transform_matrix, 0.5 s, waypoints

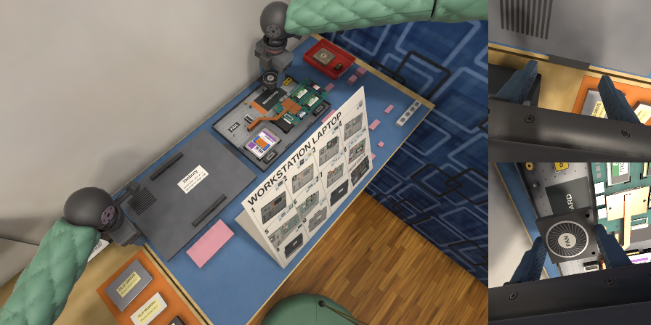R 793 -507 105, 0 0 -100, -100 0 0, 63. L 730 115 68, 0 0 -100, -100 0 0, 80. Base. Camera 401 -6 793, 31 -29 -90, -71 -70 -2
right matrix: 0.000 -1.000 0.001 0.793 -1.000 0.000 0.004 -0.507 -0.004 -0.001 -1.000 0.105; gripper: 0.063
left matrix: 0.000 -1.000 0.004 0.730 -1.000 0.000 0.000 0.115 0.000 -0.004 -1.000 0.068; gripper: 0.080
base: 0.000 0.000 0.000

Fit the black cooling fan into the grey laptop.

right matrix: 0.009 -1.000 -0.001 0.792 -1.000 -0.009 0.006 -0.335 -0.007 0.001 -1.000 0.088; gripper: 0.051
left matrix: 0.000 -1.000 0.004 0.730 -1.000 0.000 -0.001 0.115 0.001 -0.004 -1.000 0.067
